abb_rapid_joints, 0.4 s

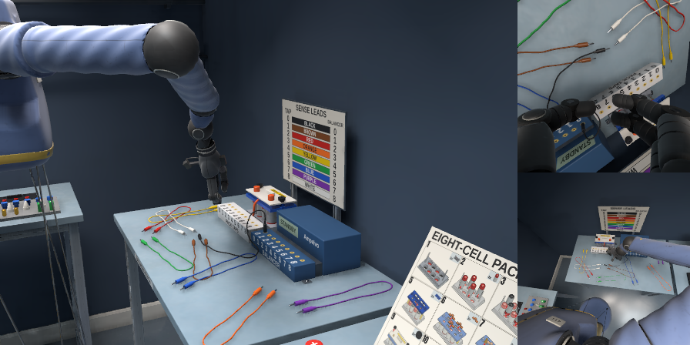R joints 94 58 -117 124 -46 -19 87, 661 -239 170, 29 26 -92, 44 82 37, 23, tips 0 -23 159, 15 22 160, -15 22 160. Torso joints 932. Base. Camera 89 -1854 690, 39 89 -25, 91 -41 -2
MoveAbsJ [93.9,57.7,-117.4,124.0,-46.5,-19.1,87.2], vmax, fine, tool0;
g_MoveTo 22.7;
Set_thumb [0.0,-23.3,158.6];
Set_index [15.2,21.8,160.0];
Set_middle [-15.2,22.0,159.8];
Set_torso [932.2];
Set_base [0.0,0.0,0.0];

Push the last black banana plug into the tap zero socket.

MoveAbsJ [98.6,45.3,-120.5,119.0,-57.2,-6.6,61.5], vmax, fine, tool0;
g_MoveTo 23.0;
Set_thumb [0.0,-22.9,158.5];
Set_index [15.2,21.6,160.0];
Set_middle [-15.2,22.1,159.7];
Set_base [0.1,0.0,0.0];
